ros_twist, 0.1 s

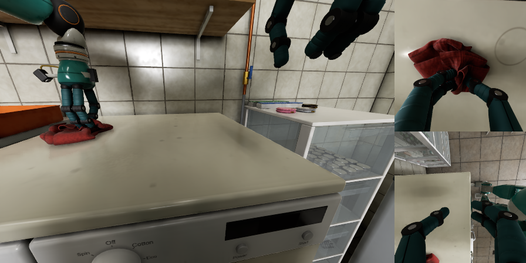R 346 -169 165, 0 0 -100, -100 1 0, 40, tips 0 -29 146, 12 28 146, -12 28 146. L 585 215 34, -5 -2 -100, 100 0 -5, 10, tips 0 14 146, 12 -14 147, -12 -14 147. Base. Head -10 18. Camera 190 -16 119, 94 -16 -31, -17 -99 0

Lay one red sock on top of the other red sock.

right_twist: {linear: {x: 0.000, y: 0.000, z: 0.000}, angular: {x: 0.00, y: 0.00, z: 0.00}}
right_gripper: {position: 0.040}
right_thumb: {thumb_x: 0.000, thumb_y: 0.000, thumb_z: 0.000}
right_index: {index_x: 0.000, index_y: 0.000, index_z: 0.000}
right_middle: {middle_x: 0.000, middle_y: 0.000, middle_z: 0.000}
left_twist: {linear: {x: 0.007, y: -0.001, z: 0.000}, angular: {x: 0.00, y: 0.00, z: 0.00}}
left_gripper: {position: 0.001}
left_thumb: {thumb_x: 0.000, thumb_y: -0.014, thumb_z: 0.000}
left_index: {index_x: 0.000, index_y: 0.017, index_z: 0.001}
left_middle: {middle_x: 0.000, middle_y: 0.012, middle_z: 0.001}
cmd_vel: {linear: {x: 0.000, y: 0.000}, angular: {z: 0.00}}
head: {pan: 0.00, tilt: 0.00}
